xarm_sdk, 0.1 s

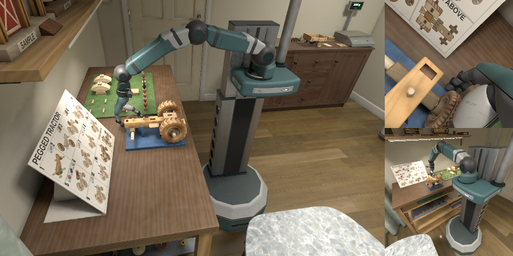R 98 -629 900, 1 53 -85, -1 -85 -53, 84, tips 15 -3 125, 24 95 126, 6 95 126. Base. Camera 1069 -548 1560, -79 18 -59, 19 98 4
arm.set_servo_cartesian([97.6, -629.3, 900.3, -147.8, -0.2, -0.7])
arm.set_gripper_position(743)
arm.move_thumb(15.2, -3.4, 124.5)
arm.move_index(23.9, 95.5, 125.7)
arm.move_middle(6.3, 95.5, 125.6)
base.move(0.0, 0.0, 0.0)

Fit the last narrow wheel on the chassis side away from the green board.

arm.set_servo_cartesian([97.9, -630.4, 902.1, -147.8, -0.3, -0.7])
arm.set_gripper_position(752)
arm.move_thumb(15.2, -3.7, 124.5)
arm.move_index(23.8, 97.3, 125.6)
arm.move_middle(6.3, 96.3, 125.6)
base.move(-0.1, 0.0, 0.0)
